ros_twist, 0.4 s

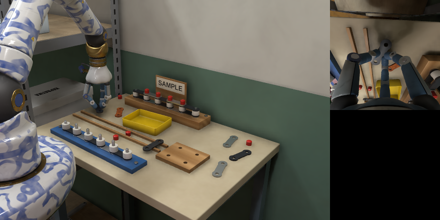R 523 220 34, 0 1 -100, 88 -47 0, 6, tips 0 -21 146, 5 3 147, -6 3 146. Base. Camera -257 -718 536, 71 58 -40, 63 -77 0

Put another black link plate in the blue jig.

twist: {linear: {x: -0.133, y: -0.053, z: 0.120}, angular: {x: 0.01, y: -0.01, z: 0.53}}
gripper: {position: 0.012}
thumb: {thumb_x: 0.000, thumb_y: 0.000, thumb_z: 0.000}
index: {index_x: 0.000, index_y: 0.000, index_z: 0.000}
middle: {middle_x: 0.000, middle_y: 0.000, middle_z: 0.000}
cmd_vel: {linear: {x: 0.000, y: 0.000}, angular: {z: 0.000}}
